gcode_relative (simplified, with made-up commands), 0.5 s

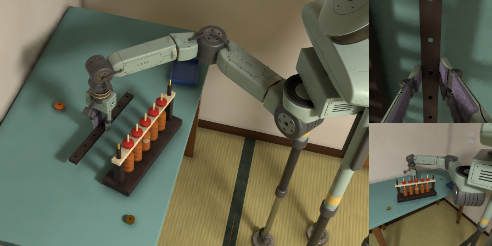R 776 -245 805, -1 0 -100, 76 -65 -1, 27. Base. Camera 886 1045 2300, -19 -63 -75, -98 21 7

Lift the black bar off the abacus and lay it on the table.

G91 G1 X2.1 Y-1.3 Z-38.2 A0.0 B0.0 C0.0 S15.2
